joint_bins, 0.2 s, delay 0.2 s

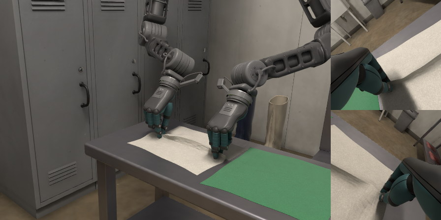R joints 17 -2 -58 75 -19 -68 65, 454 93 465, -1 1 -100, 100 -1 -1, 0, tips 15 38 125, 18 52 126, 6 45 63, -10 43 56. L joints -7 37 -22 100 12 -46 32, 460 295 466, 1 0 -100, -100 2 -1, 0, tips 15 -39 125, 16 -52 126, 6 -44 67, -10 -41 59. Torso joints 145. Camera 1155 685 831, -74 -60 -30, -64 77 2

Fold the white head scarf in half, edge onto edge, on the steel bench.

128 128 128 128 128 128 128 20 128 126 129 127 131 128 128 128 127 128 127 133 128 128 128 128 128 128 128 0 128 128 128 128 128 128 128 127 127 128 127 127 128
